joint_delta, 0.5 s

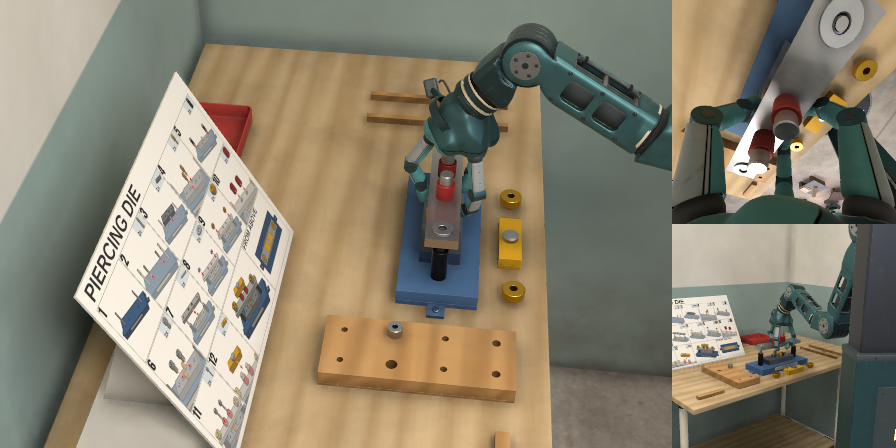R joints -20 18 97 10 -74 167, 509 181 893, 1 2 -100, -83 -56 -2, 47, tips 0 -38 153, 25 14 152, -25 14 152. Torso joints 725. Base. Camera -131 1168 1849, 49 -57 -66, -75 -66 0

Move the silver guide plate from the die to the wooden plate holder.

R501519551498434511485t500513497i491495497m508495497 B500500500
